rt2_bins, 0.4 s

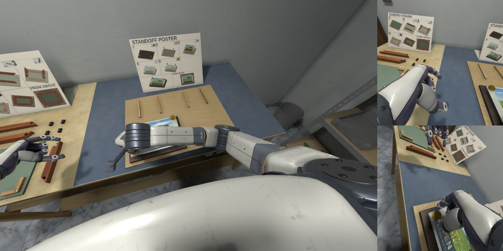R 389 163 70, 0 1 -100, 70 71 0, 7, tips 6 30 124, 24 60 126, 7 44 69, -10 42 62, -22 41 56. L 428 401 150, 28 -58 -77, -90 -44 0, 38, tips 11 -9 124, 21 -88 125, 5 -36 72, -9 -34 63, -20 -35 59. Base. Head -15 56. Camera 119 -18 584, 54 -14 -83, -26 -97 0

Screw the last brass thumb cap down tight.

0 128 128 128 128 128 128 255 132 128 127 125 129 128 128 128 128 128 128 128 128 128 128 128 128 128 128 128 128 156 128 128 128 128 128 128 128 128 128 128 128 128 128 128 128 128 128 128 128 128
